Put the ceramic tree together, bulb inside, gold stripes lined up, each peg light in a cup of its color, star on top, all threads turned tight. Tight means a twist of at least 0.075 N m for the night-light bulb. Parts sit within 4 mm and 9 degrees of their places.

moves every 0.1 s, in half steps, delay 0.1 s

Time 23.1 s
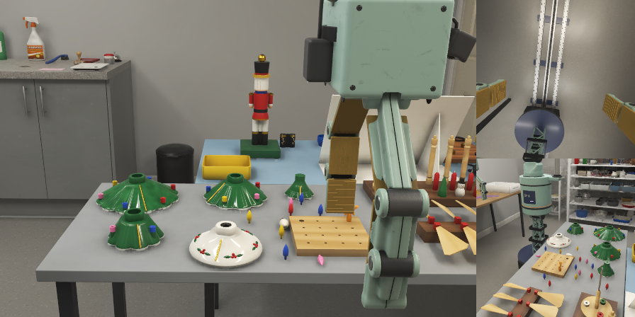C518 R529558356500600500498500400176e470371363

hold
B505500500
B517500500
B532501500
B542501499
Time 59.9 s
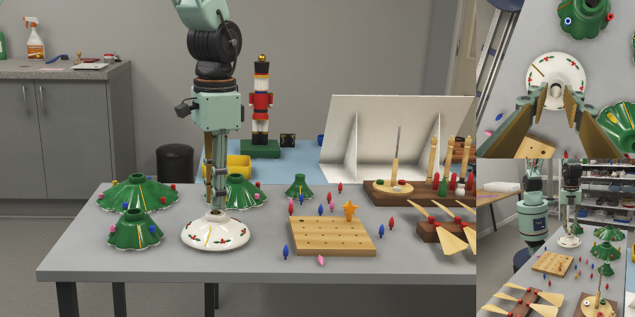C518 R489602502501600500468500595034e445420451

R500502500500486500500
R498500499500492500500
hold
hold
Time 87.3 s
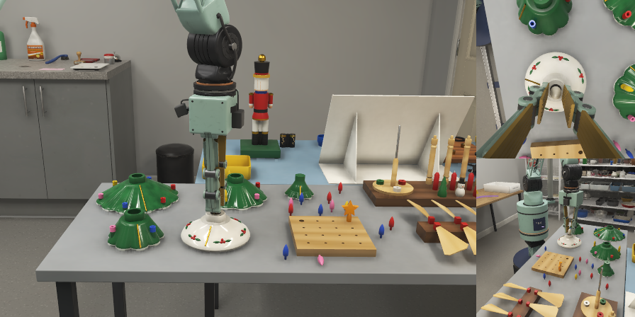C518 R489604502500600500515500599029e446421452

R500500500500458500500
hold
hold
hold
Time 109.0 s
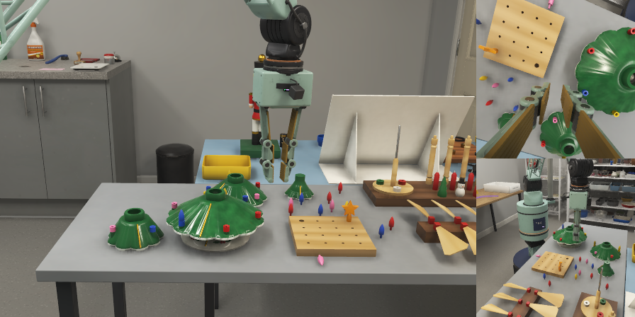C518 R527595523498600499402498478025e463433458

R545540533504494495500
R530540521
R515532510
R506520507
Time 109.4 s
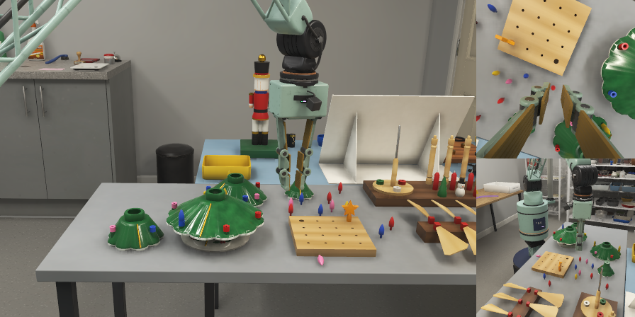C518 R536603529499600499403499475025e471444465

R500508500
R500504500
hold
hold
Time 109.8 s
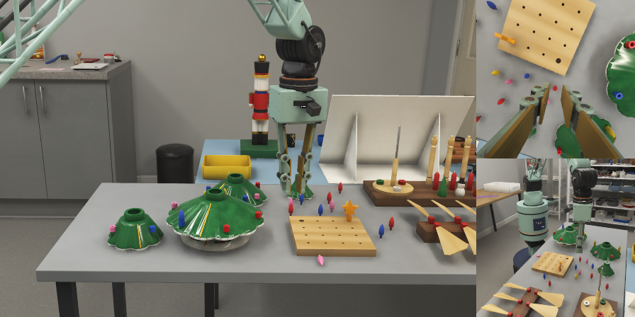C518 R537604529500600500403500475025e472445466

R500518500
R500536500
R499552502
R499556502
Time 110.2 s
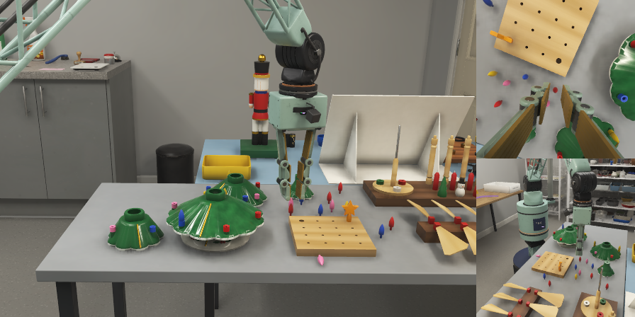C518 R537610529500600500403500475025e473446467

R500548500
R500532500
R498514499
hold
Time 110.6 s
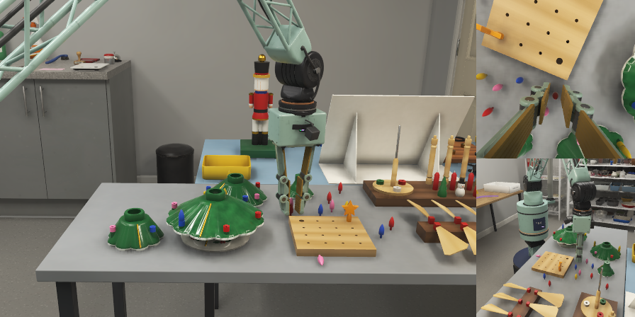C518 R536619530500600500403500475025e476452470

hold
R502498501500498500475
hold
R500500500500500500500
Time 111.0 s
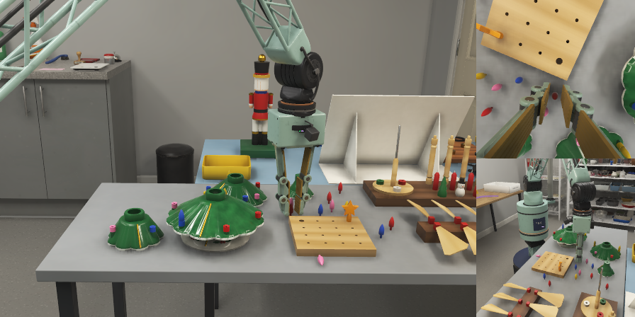C518 R536619530500600500403500474025e476452470

hold
R500500500
hold
hold
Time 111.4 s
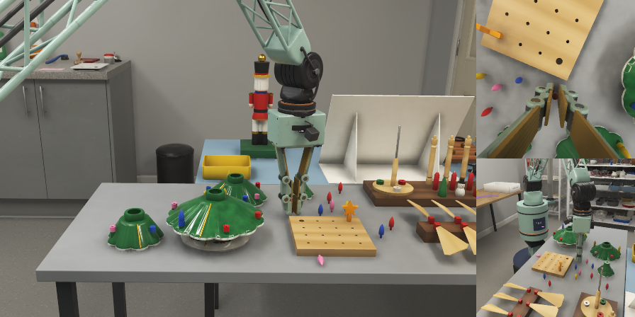C518 R536619530500600500403500474011e476452470

hold
R500480500
R499458497500498500500
R487440478500486500500
R473436455499470502500
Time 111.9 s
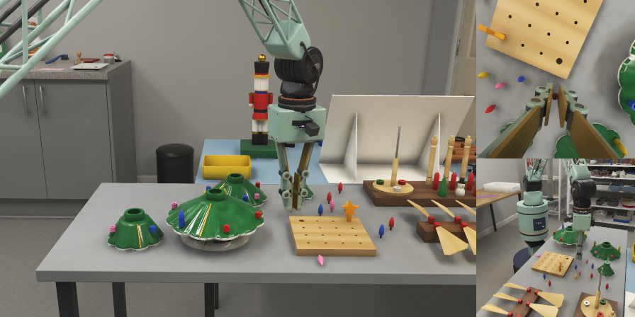C518 R536614529501600500404501474011e474449469

R461436435499456502500
R455448424497450501500
R451458418497446503500
R453460419497446503500
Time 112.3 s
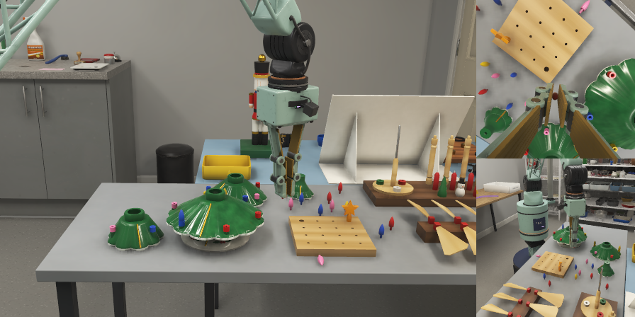C518 R529601517502600502416502446011e466434457

R458464427494452504500
R462470438494458504500
R472478452494468504500
R479484461497476503500
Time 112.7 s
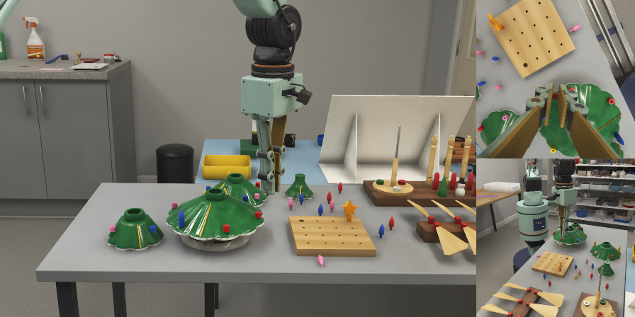C518 R519593500502600501442502419011e457423445

R486490475497482503500
R491492484497490501500
R496498494497496501500
hold
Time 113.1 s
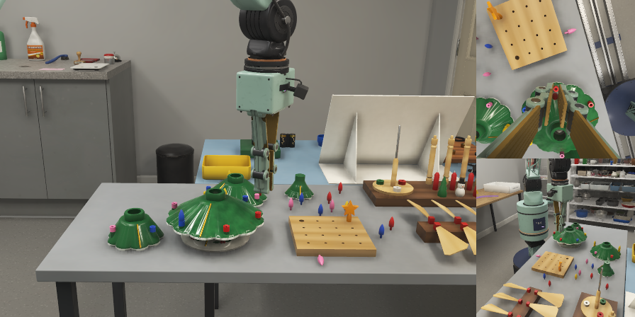C518 R515590494501600500454501411011e454419441

hold
hold
R499518502
R497538503
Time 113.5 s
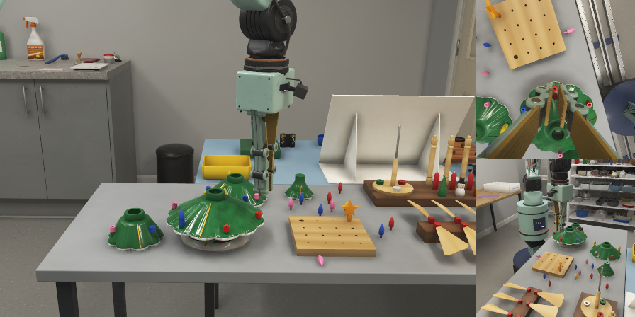C518 R515590494500600500454500411011e455419441

R497548503
R498544499
R500534500
R500520500502500501511
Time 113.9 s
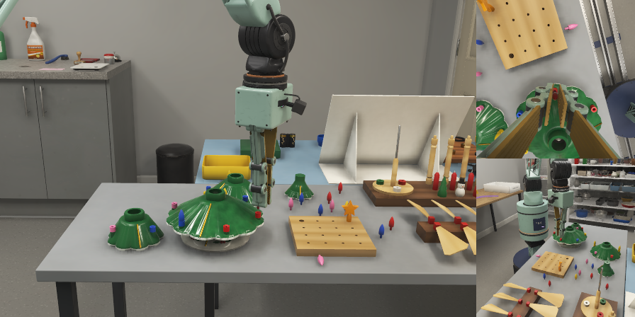C518 R515600494500600499454499411011e459424446

R499510497
R501504498501500498500
hold
hold
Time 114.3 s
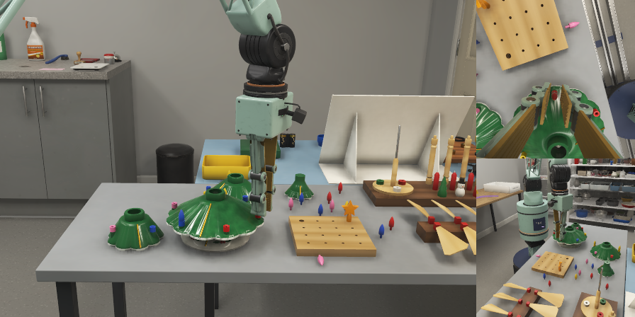C518 R515603494500600500455500411022e460425446

hold
R500476500
R504454506500496500503
R533456530500474500500
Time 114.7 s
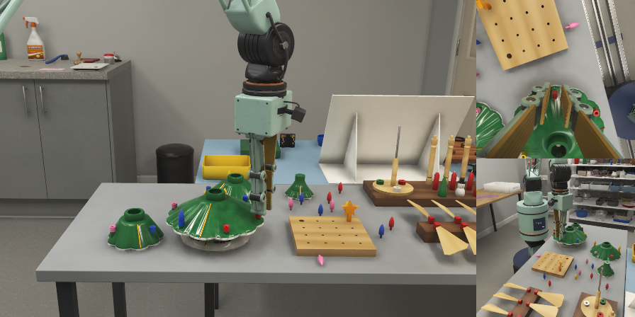C518 R515601494500600500454500411022e459424446

R565480558499450502500
R583506574497438501500
R587520578500434500500
R588528581501432498500
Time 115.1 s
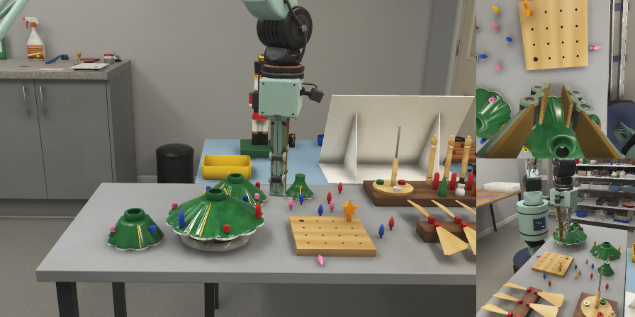C518 R526595505500600499485499401025e463428449

R587530578503434499500
R581528573503440497500
R572526563503446497500
R558520553504454495500
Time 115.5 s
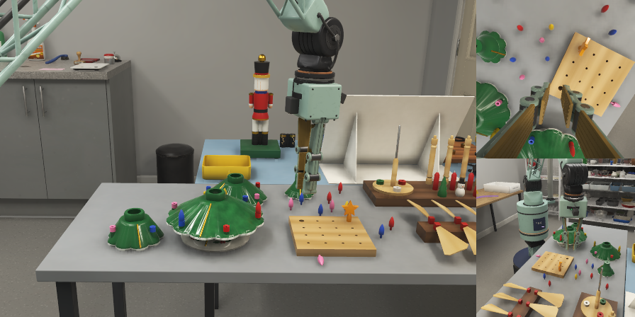C518 R545601522498600498534499406025e476445461

R548518541504466495500
R530512527504478495500
R519508516503486497500
R510504508503494497500
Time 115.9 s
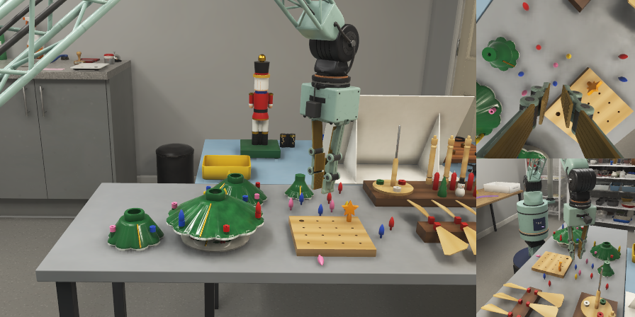C518 R555604531499600499558500419025e482455467

hold
hold
R500516500
R499536502
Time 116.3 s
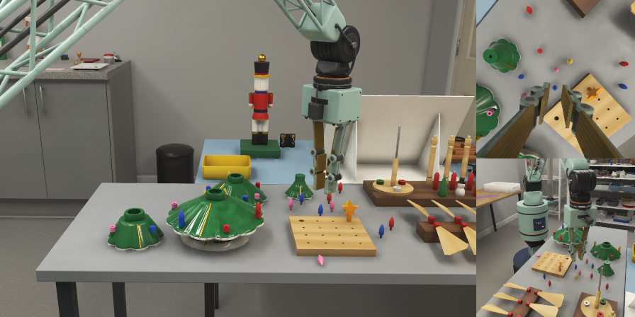C518 R556604532500600500560500420025e483455467

R499552502
R498556499
R500548500
R500532500
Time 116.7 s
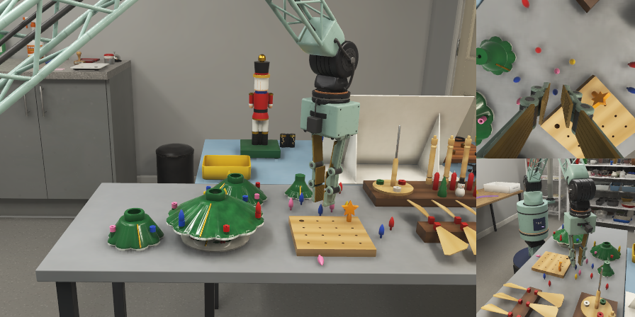C518 R556614532500600500560500420025e485460469

R500514500
hold
hold
R500500500500500500475
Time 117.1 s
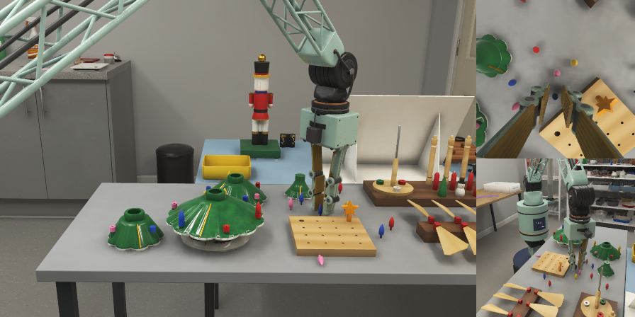C518 R556619532500600500560500420025e486462470

hold
R500500500
hold
hold
hold
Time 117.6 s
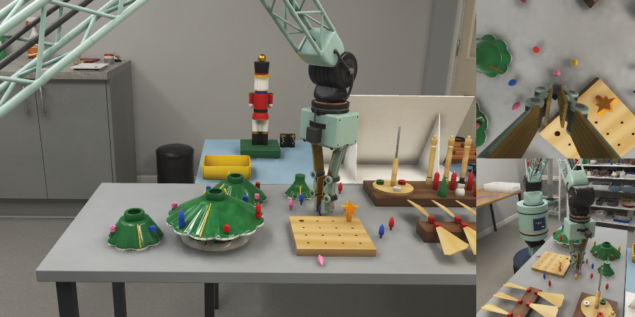C518 R556619532500600500560500420011e486462470

hold
hold
R494480498
R483458495
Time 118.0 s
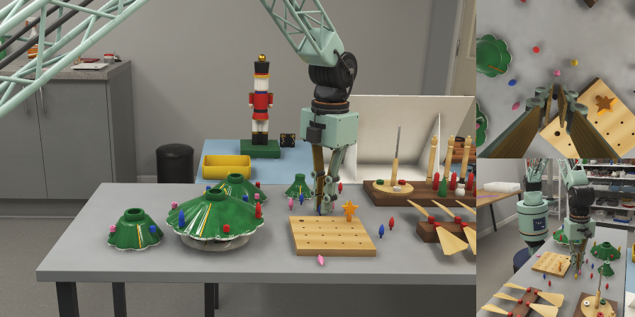C518 R556619532500600500560500420011e486462470

R457438489
R432434486
R413436480
R403446479
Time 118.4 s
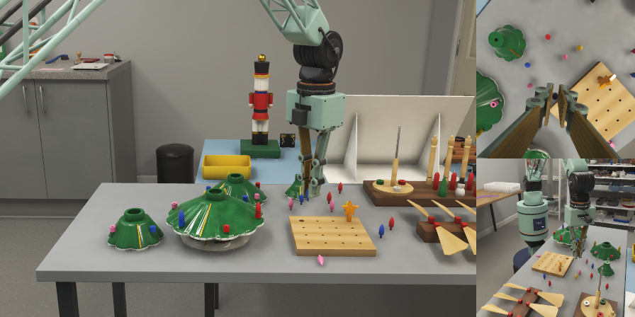C518 R545605529501600501560500420011e478450466

R399454477
R400460475
R409466479
R421472482
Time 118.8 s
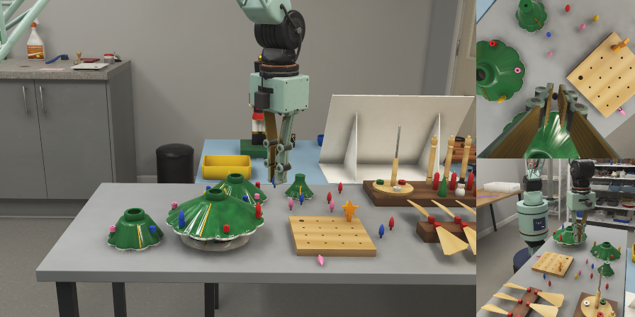C518 R523596524502600501560500420011e462434460

R437478486
R451482489
R466488493
R480494496
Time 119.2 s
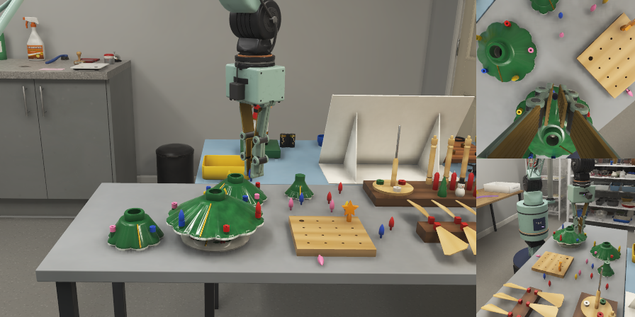C518 R510591521501600501560500420011e453426456

R492498499
R498500499
hold
hold
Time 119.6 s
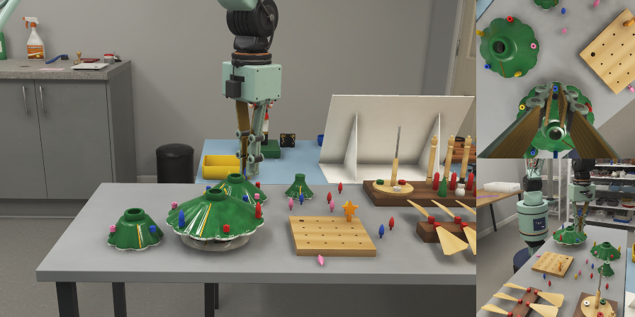C518 R509590521500600500560500420011e451425456

R498520499
R496540499
R498548499
R498542499
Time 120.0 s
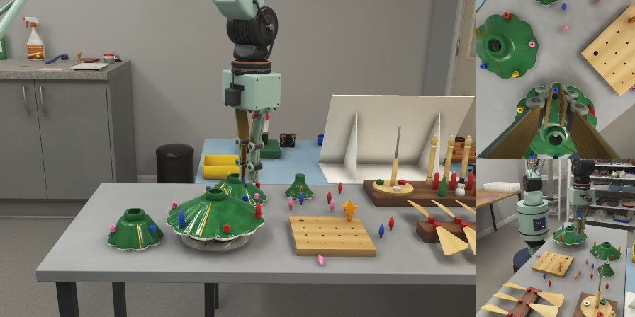C518 R508596521499600499560500420011e453427458

R500534500
R501522498501500498511
R501508498
hold
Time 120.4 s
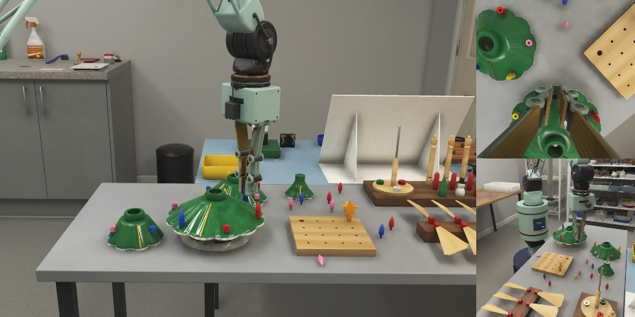C518 R508602520500600500560500420011e456431461

hold
hold
hold
R500480500
R505460504500496500503
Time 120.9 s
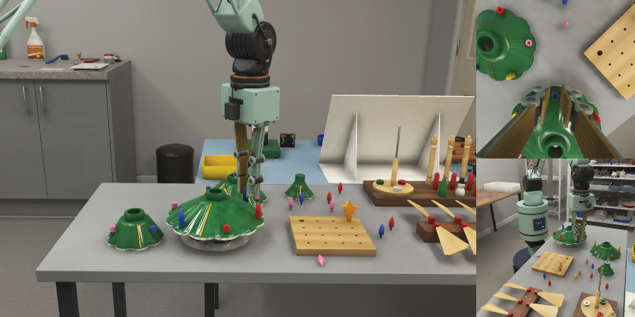C518 R508603520500600500560500420022e456431461

R530462523500478500500
R559482545500460500500
R576510558499450502500
R581524560500446500500
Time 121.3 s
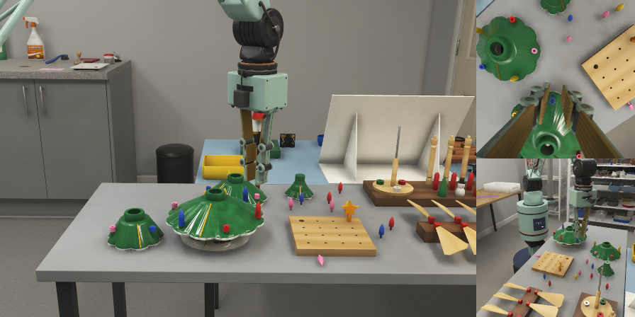C518 R515596525500600500572500431025e457431461

R576534558501450498500
R564530549501456498500
R553526540503464497500
R541522532503472497500
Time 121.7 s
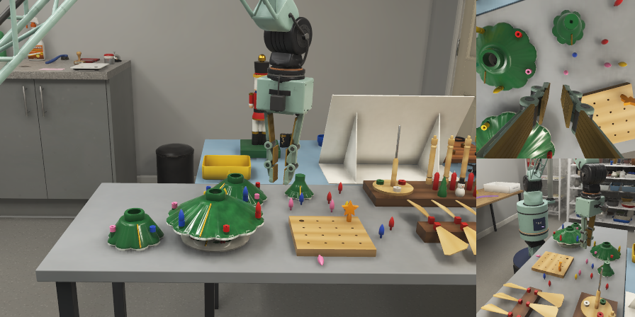C518 R531601538499600498593501462025e468445470

R528512522503482497500
R516508513503490497500
R507504505
R504500501501498496500
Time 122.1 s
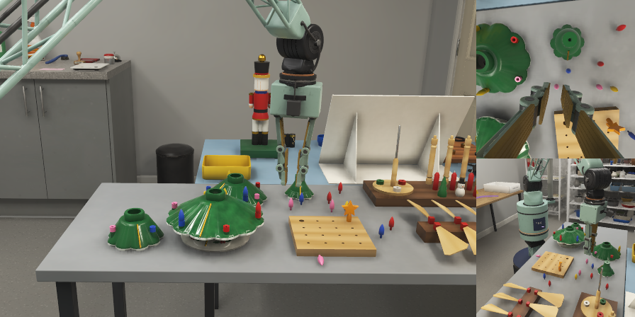C518 R537604543499600499597501477025e472451473

hold
hold
R499518502
R499536502
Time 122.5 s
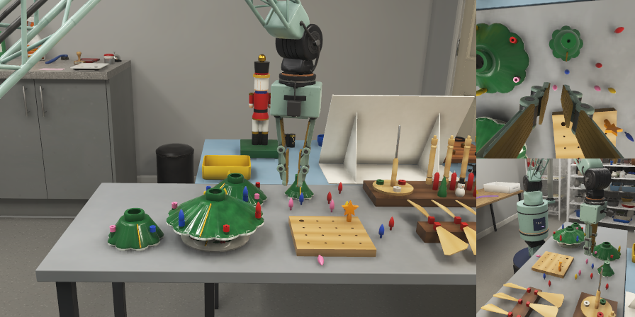C518 R538604543500600499598500478025e472451473

R500554500
R500556500
R500550500
R498532499
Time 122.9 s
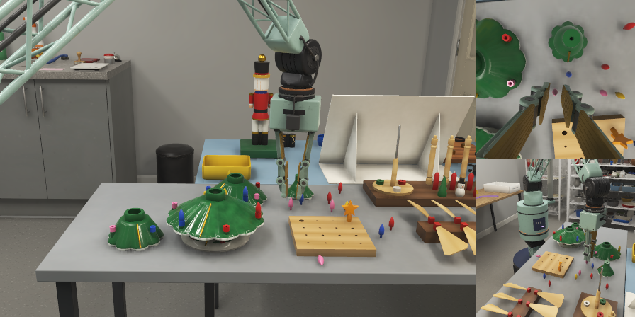C518 R538615543500600499598500478025e475456476

R500514500
hold
hold
R500498500502500501475
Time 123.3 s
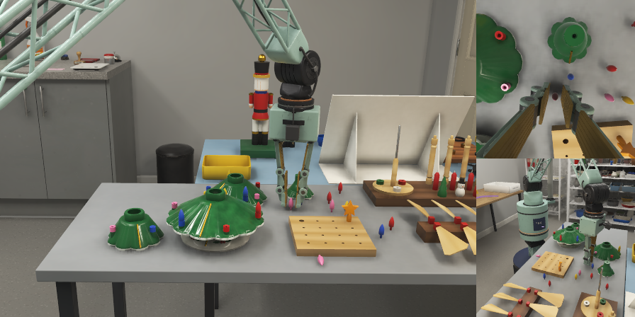C518 R537619543500600499598500478025e476459478

hold
R500500500500500500500
hold
R500500500
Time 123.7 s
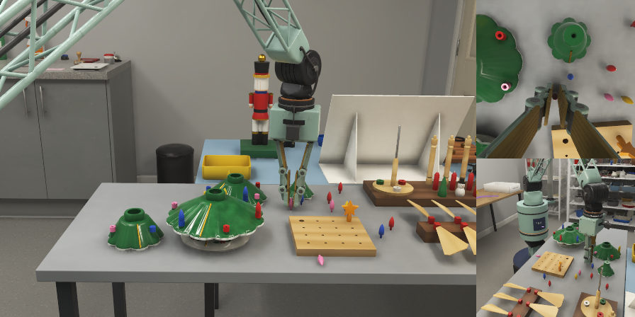C518 R538619543500600500598500478012e476458477

hold
hold
hold
R500480500
R496456499
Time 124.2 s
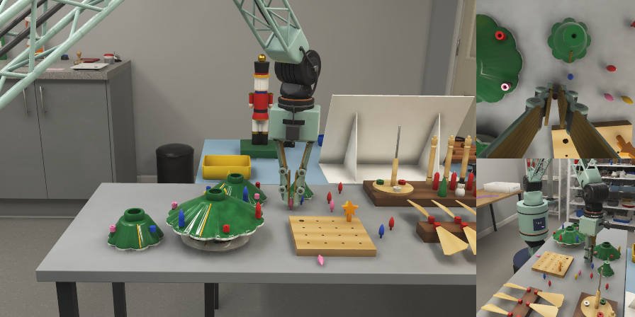C518 R537619543500600500598500478011e476458477

R475436488500492500500
R452434479500484500500
R426442469500478500500
R412458461497472503500
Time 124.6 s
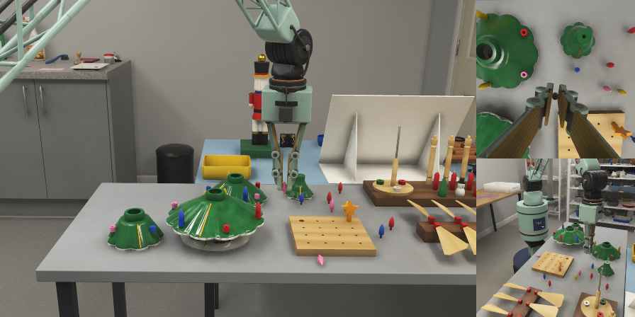C518 R530605540502600501599499486011e469448472

R405470458497468503500
R401476456496468505500
R399480456496468505500
R401482456496468505500
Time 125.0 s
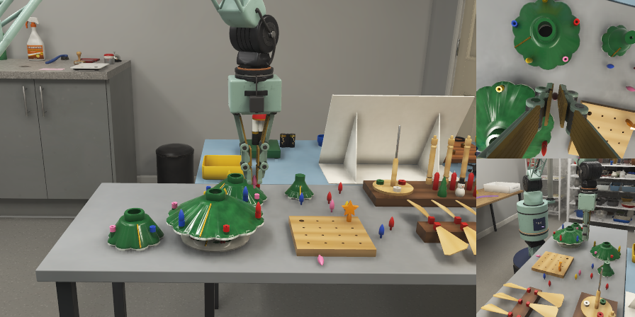C518 R509599530502600502599498510011e456433465

R401482456496468505500
R401484456496468505500
R403484457497470503500
R405484458497470503500
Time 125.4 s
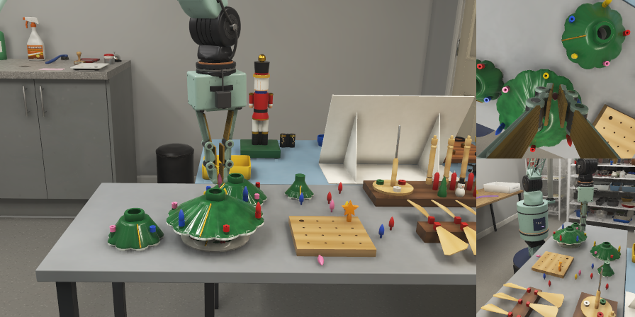C518 R487595521502600501594498534011e442422458

R414484461496472505500
R426486469496476505500
R439490474496480505500
R454492481498484506500
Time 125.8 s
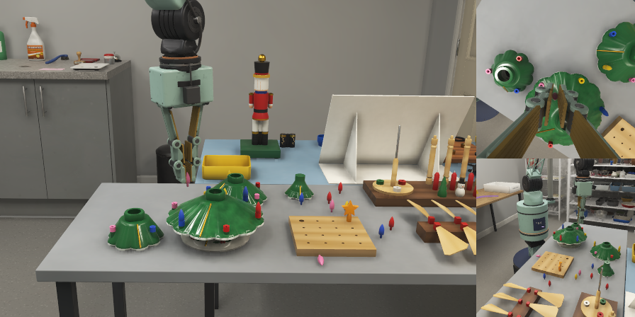C518 R470591513502600501585498552011e430414451

R470496488499490504500
R481498493499494504500
R491500496
hold
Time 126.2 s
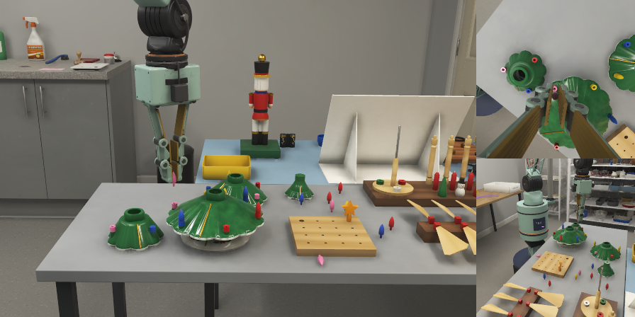C518 R463590510501600500582499558011e426412449

hold
hold
R501518498
R503538497
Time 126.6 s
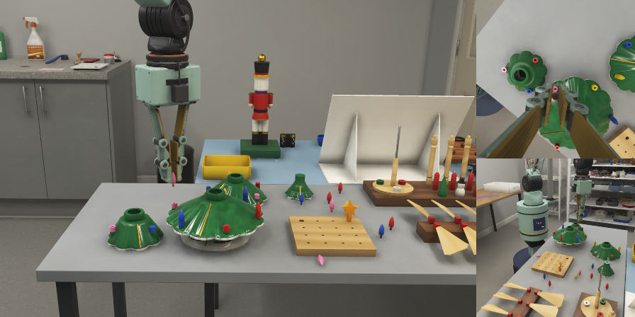C518 R463591510500600500582500558011e427412449

R503548499
R501544498
R500534500
R501522498501500498511
